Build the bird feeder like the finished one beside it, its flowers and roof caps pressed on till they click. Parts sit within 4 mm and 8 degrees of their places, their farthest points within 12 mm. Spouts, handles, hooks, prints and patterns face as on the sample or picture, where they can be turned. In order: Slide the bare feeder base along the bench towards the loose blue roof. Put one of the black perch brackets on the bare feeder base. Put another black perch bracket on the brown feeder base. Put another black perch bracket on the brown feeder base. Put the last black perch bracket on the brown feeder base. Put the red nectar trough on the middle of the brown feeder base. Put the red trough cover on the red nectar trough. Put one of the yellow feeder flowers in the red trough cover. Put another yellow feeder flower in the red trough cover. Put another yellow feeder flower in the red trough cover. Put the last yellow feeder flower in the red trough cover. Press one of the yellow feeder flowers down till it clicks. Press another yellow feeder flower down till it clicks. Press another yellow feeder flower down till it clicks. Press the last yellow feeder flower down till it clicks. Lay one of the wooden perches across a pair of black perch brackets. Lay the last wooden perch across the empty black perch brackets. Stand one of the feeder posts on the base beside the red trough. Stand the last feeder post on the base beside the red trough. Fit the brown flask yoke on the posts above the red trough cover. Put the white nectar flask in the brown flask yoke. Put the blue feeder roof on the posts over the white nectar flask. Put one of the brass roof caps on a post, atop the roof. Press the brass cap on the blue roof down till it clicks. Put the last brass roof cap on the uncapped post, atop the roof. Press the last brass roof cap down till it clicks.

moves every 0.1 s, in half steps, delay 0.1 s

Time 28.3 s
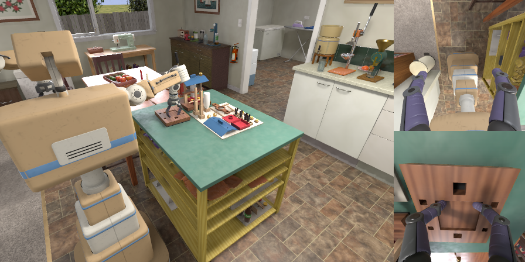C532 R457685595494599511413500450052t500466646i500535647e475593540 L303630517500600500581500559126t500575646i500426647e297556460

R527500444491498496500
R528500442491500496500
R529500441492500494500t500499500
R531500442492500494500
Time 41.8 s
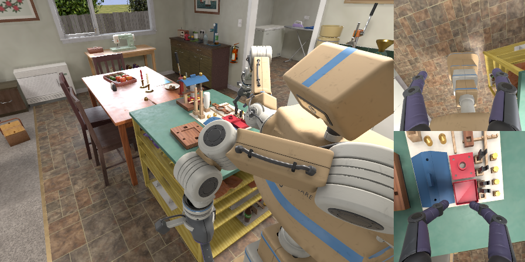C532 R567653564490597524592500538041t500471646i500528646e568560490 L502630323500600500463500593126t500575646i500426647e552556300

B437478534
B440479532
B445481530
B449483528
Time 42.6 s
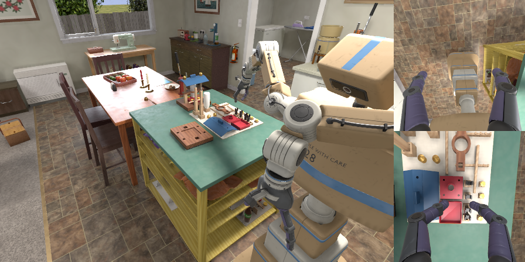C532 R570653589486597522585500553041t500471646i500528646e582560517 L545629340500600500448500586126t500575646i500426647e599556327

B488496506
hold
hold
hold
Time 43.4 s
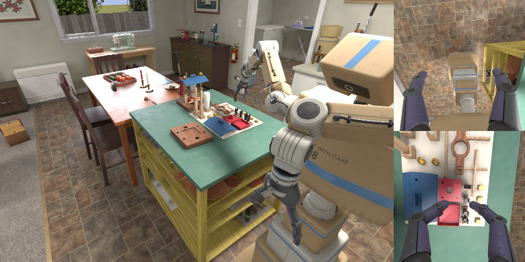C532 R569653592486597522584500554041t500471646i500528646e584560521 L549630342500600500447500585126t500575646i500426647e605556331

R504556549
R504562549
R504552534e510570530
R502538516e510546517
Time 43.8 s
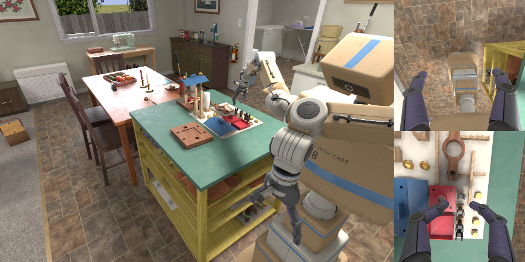C532 R570665601485597521584501554041t500471646i500528646e585574529 L549630342500600500447500585126t500575646i500426647e605556331

R503520503
R503508499
R503502499
R503500499
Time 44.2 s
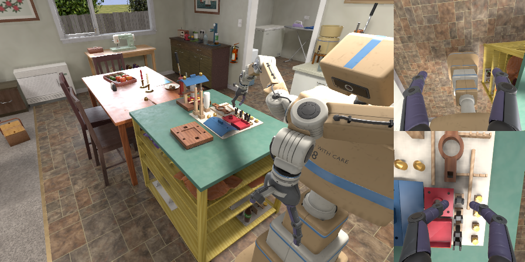C532 R570670603486597521584500554041t500471646i500528646e587580531 L549630342500600500447500585126t500575646i500426647e605556331

hold
hold
R503512499500506500500t500505500i500496500
R503530499500512500500e503528508
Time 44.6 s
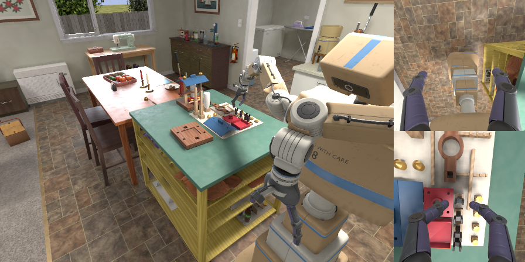C532 R570670603486597522584500554040t500471646i500528646e587580531 L549630342500600500447500585126t500575646i500426647e605556331

R503534499500510500500t500505500i500496500
R503526499t500504500i500496500
R503514499t500504500i500496500
R503506499t500504500i500496500
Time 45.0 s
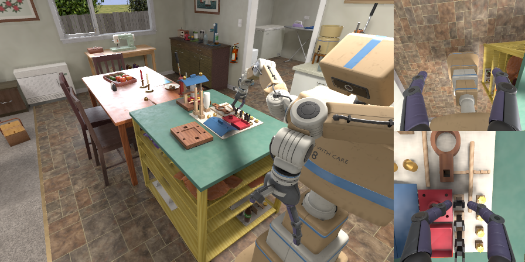C532 R570677603487597522587501549029t500478646i500523646e587584532 L549630342500600500447500585126t500575646i500426647e605556331

Rt500504500i500496500
Rt500504500i500496500
R503498497t500504500i500496500
Rt500504499i500494498
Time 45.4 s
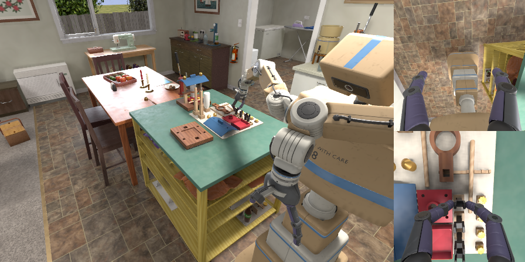C532 R570678603487597522587500549021t500482646i500519647e587585532 L549630342500600500447500585126t500575646i500426647e605556331

Rt500513494i500480491
Rt500522489i500467483
R503494499t500525487i500464480
R503484499i500464480e503498499
R501470498e507492498
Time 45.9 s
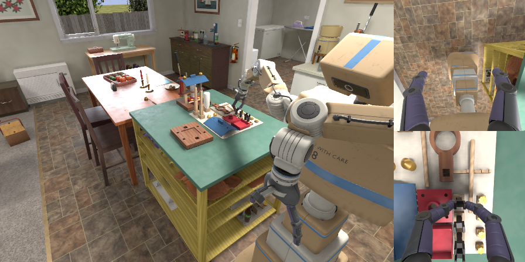C532 R570678603487597522587500549016t500484645i500517646e587585532 L549630342500600500447500585126t500575646i500426647e605556331

R488454491e502476494
R473444481
R446454463
R422466448
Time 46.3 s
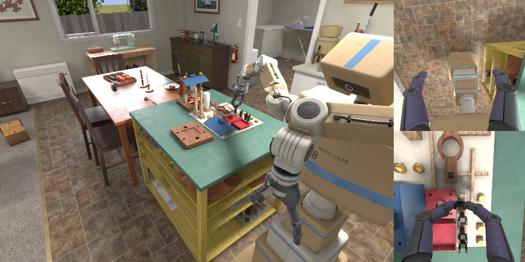C532 R567670601487597523587500549016t500484645i500517646e588579531 L549630342500600500447500585126t500575646i500426647e605556331

R408478440
R408484440
R408488440500498500500
R408490440
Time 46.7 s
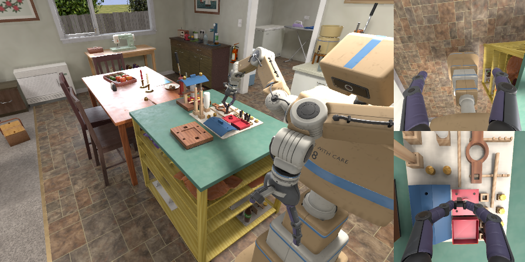C532 R548665590488597523587500549016t500484645i500517646e581569526 L548630342500600500447500585126t500575646i500426647e605556331

R404492438
R406494439
R408494440
R406494439
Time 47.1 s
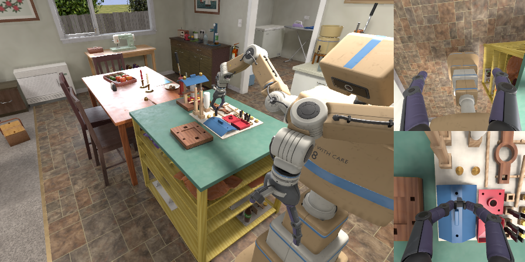C532 R528664577488597523587499550016t500484645i500517646e570566523 L548630342500600500447500585126t500575646i500426647e605556331

R406496439
R407498442
R407498442500498500500
R406498439
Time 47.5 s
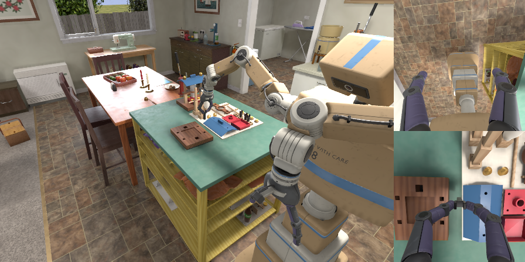C532 R507663565488597523587499550016t500484645i500517646e558568519 L548630342500600500447500585126t500575646i500426647e605556331

R406500439
R406502439
R406502439
R408504440
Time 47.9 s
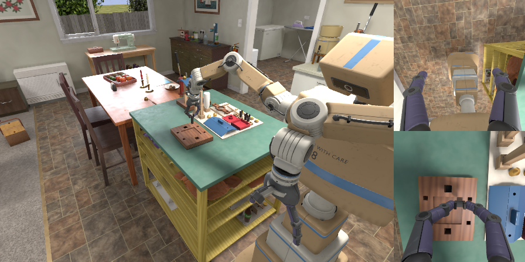C532 R487664552489597523586498550016t500484645i500517646e543573512 L548630342500600500447500585126t500575646i500426647e605556331

R421508445
R436510455
R462512470
R481512484
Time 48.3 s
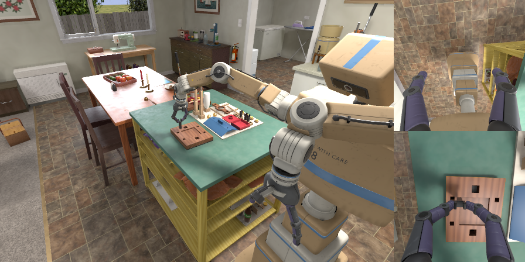C532 R470666541489597523587498550016t500484645i500517646e529581500 L548630342500600500447500585126t500575646i500426647e605556331

R496508494
R503504497
R505500498
hold
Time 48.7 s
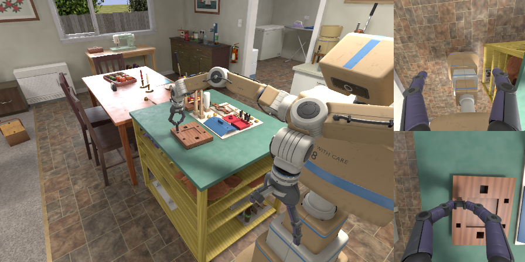C532 R466669539488597523586499550016t500484645i500517646e527584498 L548629342500600500447500585126t500575646i500426647e605555331

hold
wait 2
R507494498
R509494499
hold
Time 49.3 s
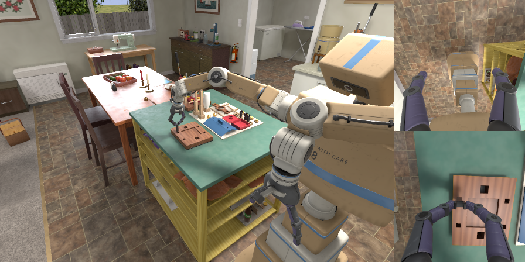C532 R466669539488597523586499550016t500484645i500517646e527584498 L548630342500600500447500585126t500575646i500426647e605556331

hold
hold
hold
R505498498499500497500
R505502498498502495500
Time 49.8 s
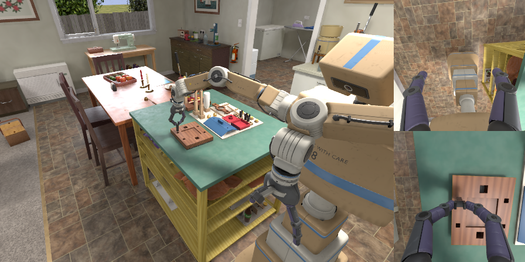C532 R467669539488597523586499550016t500484645i500517646e527583498 L548629342500600500447500585126t500575646i500426647e605556331

R504506500
R504508500500500500500
R505508498
R505506498
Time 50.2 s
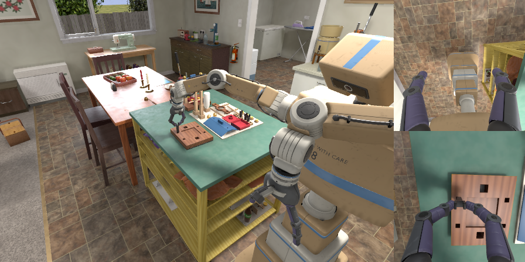C532 R467671539490597522587497550016t500484645i500517646e525586497 L548630342500600500447500585126t500575646i500426647e605556331

R505506498
R506508500
R506512500
R504510500
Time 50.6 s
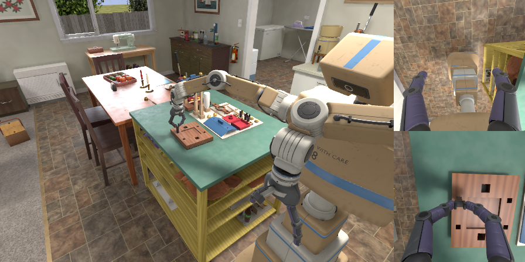C532 R467673539490597522587498550016t500485645i500517646e525587497 L549629342500600500447500585126t500575646i500426647e605556331

R505510498
R507508498
R507508498
R504510500
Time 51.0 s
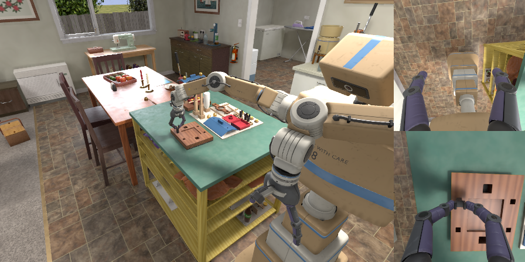C532 R467676539490597522587498550016t500485645i500517645e525589498 L548630342500600500447500585126t500575646i500426647e605556331

R504510500
R506508500
R507508498
R507510498
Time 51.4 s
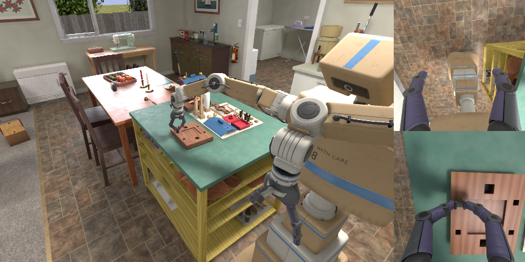C532 R467678539490597522587498550016t500485645i500517645e525591498 L548629342500600500447500585126t500575646i500426647e605556331

R508512501
R507516503499500497500
R507520503
R509524504
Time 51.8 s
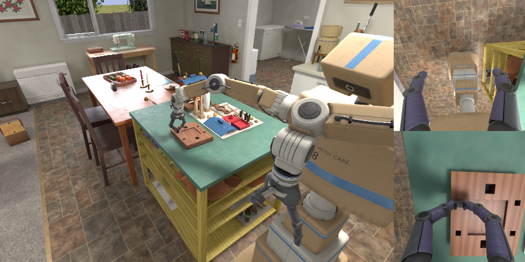C532 R467679539490597522587498550016t500485644i500517645e524592497 L549629342500600500447500585126t500575646i500426647e605556332

R509522504
hold
Ri500472484
hold
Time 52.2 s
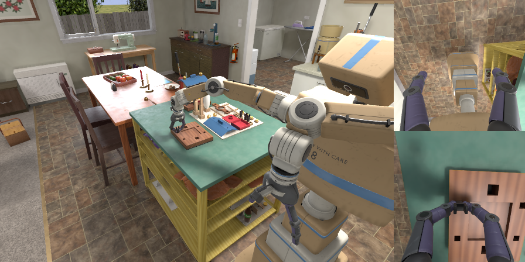C532 R467683540491597521587497550007t500488643i500511644e524594497 L548630343500600500447500585126t500575646i500426647e605556331

hold
R506494496
R504494495
R502494494
